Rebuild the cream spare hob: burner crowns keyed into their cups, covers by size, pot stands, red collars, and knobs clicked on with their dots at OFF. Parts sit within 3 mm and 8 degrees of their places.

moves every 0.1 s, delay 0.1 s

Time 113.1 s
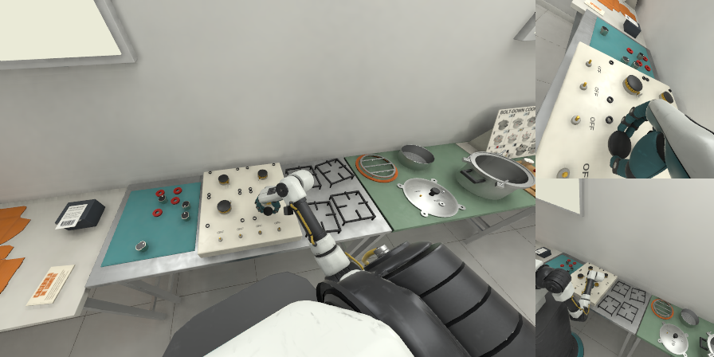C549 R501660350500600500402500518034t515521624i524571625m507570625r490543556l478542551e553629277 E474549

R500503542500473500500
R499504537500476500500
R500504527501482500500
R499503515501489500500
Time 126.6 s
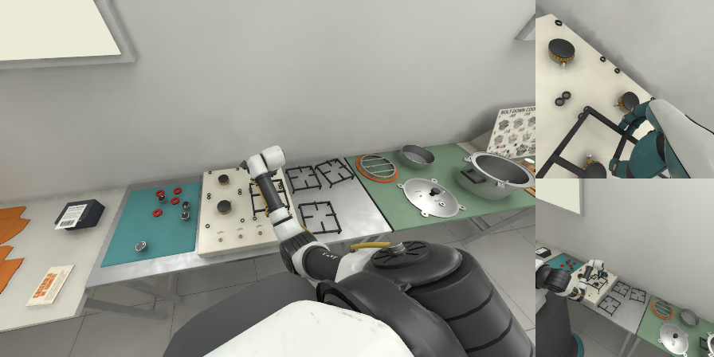C549 R500657379504598481483519597042t515517625i524575625m506575625r490542557l478541551e524623290 E474549

R500508498
R500503499
R499501499
R499500499
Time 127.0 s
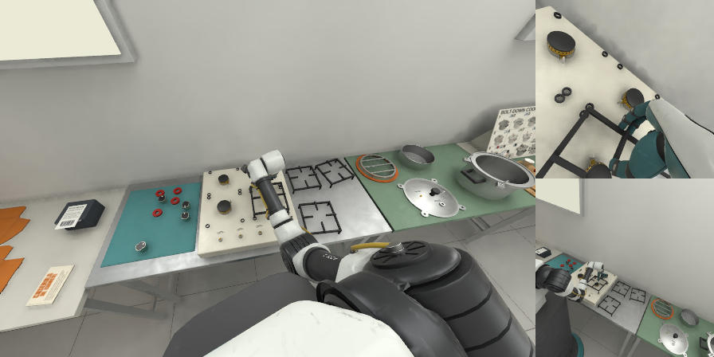C549 R500661379504598481483519597042t515517625i524575625m506575625r490542557l478541551e524624290 E474549

R499500499
R500500499
R500500499
R500500499
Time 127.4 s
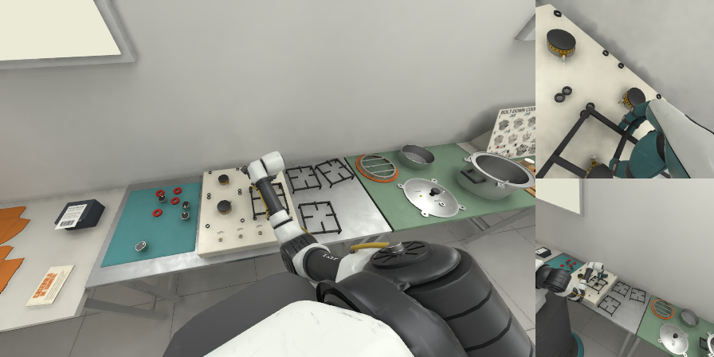C549 R500663379504598481483519597042t515517625i524575625m506575625r490542557l478541551e524624289 E474549

R499500499
hold
hold
R500499498t502524494i499488498m500489497r500501499
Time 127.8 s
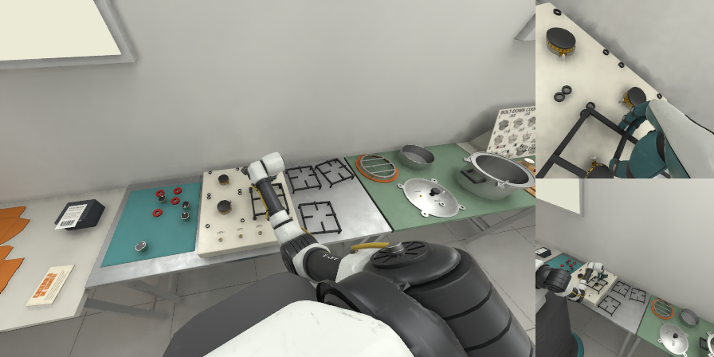C549 R500663379503598481483519597043t515517625i524575625m506575625r490543556l478541551e524624290 E474549

R500498498t501508499i500496499m500496499
Rt500499500i500501500m500501500r500499500
Rt500497500i500503500m500503500r500499500
Rt500495500i500505500m500505500
R499497498t500490500i500511500m500511500r500499504l500499501
R499496499t500493500i500509500m500509500l501498505
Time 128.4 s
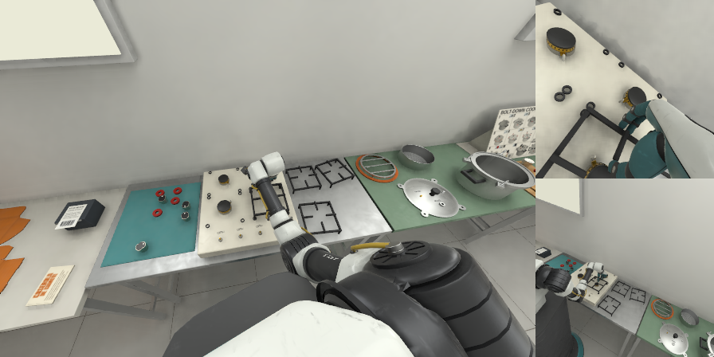C549 R500663379504598481483520597055t515511625i524581625m506581625r490542557l478541552e524624290 E474549

R500493499t500496500i499504500m500504500r500499508l500499504
R502487498t500501500l500499503
R506481497l500500502
R515478494501500500500i500499500r500500502
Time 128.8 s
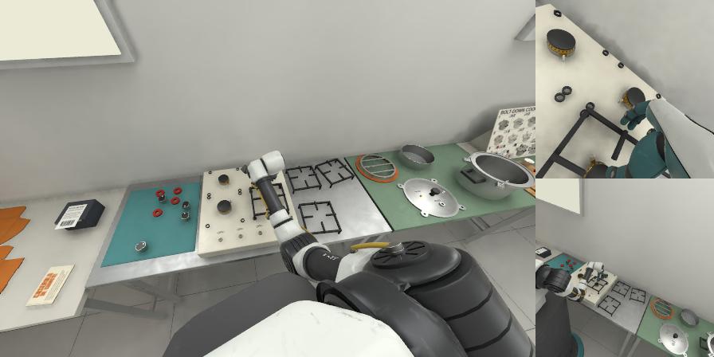C549 R500660379504598481483520597062t515508625i523585625m506586625r490540564l478540556e525624290 E474549

R527481491l501500502
R543487487501501500500
R556494484501502500500l500500502
R563503482
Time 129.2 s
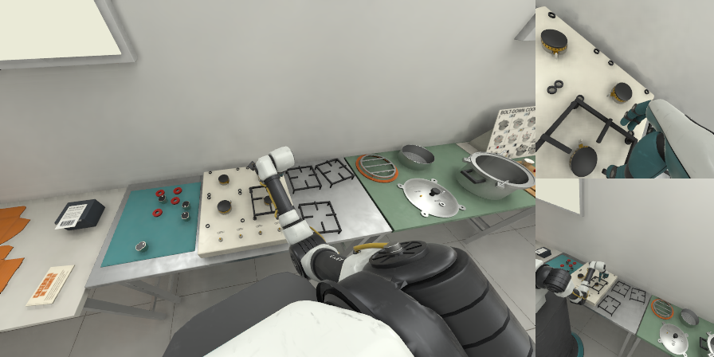C549 R513654376504598482484518597061t515508625i524585625m506585625r490540566l479539558e540626287 E474549

R562510482500502500500
R563517482500502500500
R562522482501502500500
R558525483501502500500
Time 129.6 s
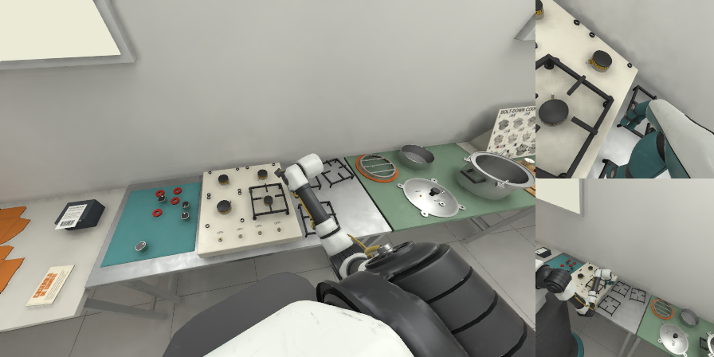C549 R537659370503598483487518598061t515508625i524585625m506585625r490540566l478540559e569624280 E474549

R550524485
R538521489
R528517492501501500500
R515511496
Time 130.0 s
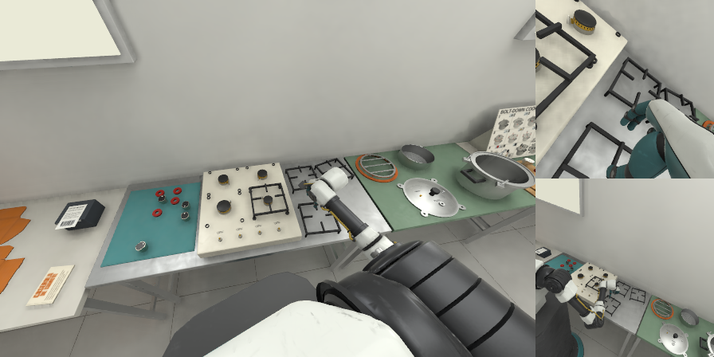C549 R555669364502599484488517598061t515508625i524585625m506585625r490540566l478540559e587615274 E474549

R507506498
hold
hold
hold
